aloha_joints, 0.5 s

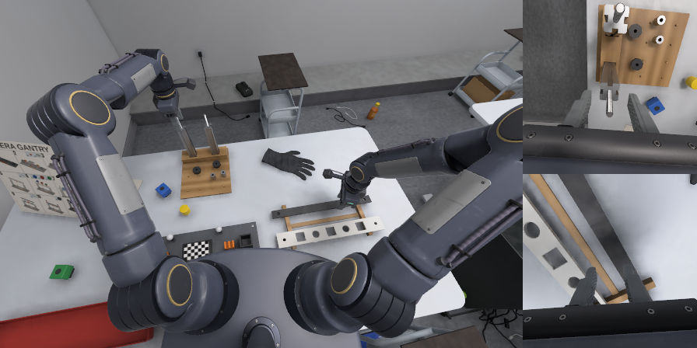R joints 27 32 12 123 -56 31 -42, 361 -288 88, 0 0 -100, 97 -26 0, 36. L joints 10 49 9 56 -27 76 -79, 613 306 233, 0 -1 -100, -99 -14 1, 50. Torso joints 537. Base. Head 0 58. Camera 42 0 786, 53 0 -85, 0 -100 0
[0.180, 0.847, 0.160, 0.976, -0.479, 1.329, -1.386, 0.45, 0.464, 0.565, 0.203, 2.146, -0.973, 0.542, -0.736, 0.33, 0.537, 0.000, 0.000, 0.000, 0.002, 1.011]

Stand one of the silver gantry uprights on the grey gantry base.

[0.199, 0.888, 0.146, 1.024, -0.495, 1.231, -1.371, 0.45, 0.464, 0.565, 0.203, 2.146, -0.973, 0.541, -0.736, 0.33, 0.537, 0.000, 0.000, 0.000, 0.002, 1.009]
